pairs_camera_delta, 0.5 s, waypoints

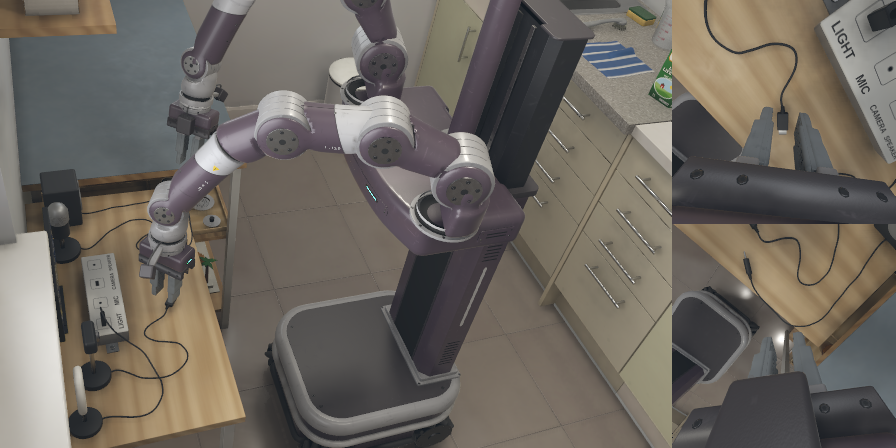R -320 -140 1574, -22 83 51, -93 -33 14, 22. L -336 131 1437, -18 75 64, -90 -39 21, 27. Base. Camera 1806, 15 -71 -69

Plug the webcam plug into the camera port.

R: position x=+0 y=+0 z=+0 | L: position x=-3 y=+26 z=+42 rotation rx=+17.4 ry=-1.7 rz=-9.4 | base forward=+0 left=+0 turn_left=+0.0
